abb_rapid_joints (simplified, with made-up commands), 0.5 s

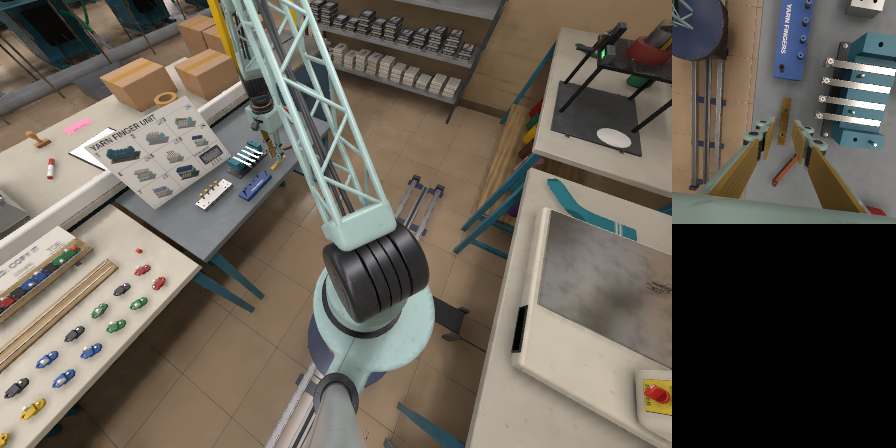R joints 33 54 100 0 26 -123, 698 -433 877, 0 0 -100, 100 0 0, 34. Torso joints 240. Base. Camera 15 152 1653, 26 -44 -86, -86 -51 0
MoveAbsJ [33.0,53.6,100.4,0.4,26.0,-123.4], v10, fine, tool0;
g_MoveTo 33.6;
Set_torso [240.0];
Set_base [0.0,0.0,0.0];

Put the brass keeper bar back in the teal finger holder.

MoveAbsJ [33.0,55.4,100.1,0.3,24.3,-123.1], v60, fine, tool0;
Set_base [0.1,0.1,0.0];
